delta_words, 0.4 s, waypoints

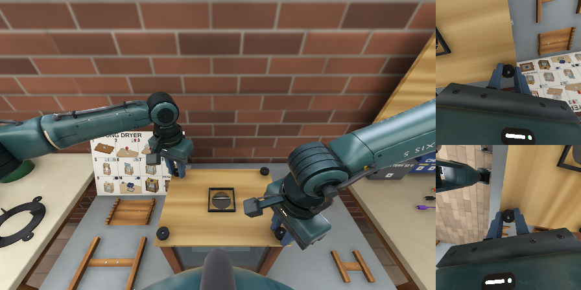R 138 393 167, 0 100 0, -41 0 91, 24. L -122 394 345, 0 100 0, -91 0 41, 24. Base. Head 0 40. Camera 709, 0 64 77, 100 0 0

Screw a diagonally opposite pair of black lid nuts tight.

R down 1 cw 1 open 14 L left 1 away 1 tipaway 0 open 14 B500500500 E500500
